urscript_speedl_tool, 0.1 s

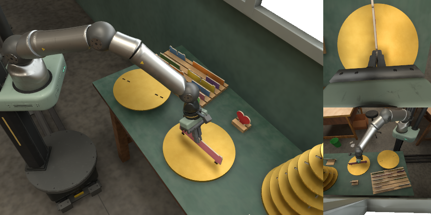R 151 990 686, 22 94 -26, -76 -1 -65, 4. Base. Camera 1054, 0 76 65, 100 0 0

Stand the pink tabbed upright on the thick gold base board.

speedl(in_tool([-0.001, -0.003, 0.004, 0.00, 0.00, 0.00]), a=5)
rq_move(255)
set_base([0.000, 0.000, 0.00])
